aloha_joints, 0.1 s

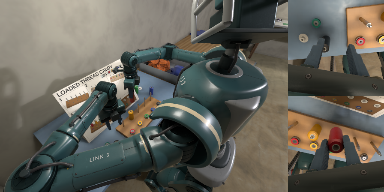R joints 82 14 -78 100 84 -100 56, 402 8 161, 0 1 -100, 48 -88 -1, 27. L joints 86 57 -87 129 87 -90 52, 347 200 135, 0 0 -100, -34 -94 0, 43. Torso joints 400. Base. Camera 13 424 656, 44 -60 -67, -81 -59 0
[1.492, 1.002, -1.527, 2.254, 1.525, -1.578, 0.909, 0.39, 1.427, 0.247, -1.367, 1.742, 1.461, -1.749, 0.969, 0.25, 0.400, 0.000, 0.000, 0.000]

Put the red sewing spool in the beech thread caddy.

[1.480, 1.164, -1.530, 2.279, 1.517, -1.559, 0.781, 0.39, 1.465, 0.094, -1.393, 1.624, 1.480, -1.726, 1.039, 0.16, 0.403, 0.000, 0.000, 0.000]
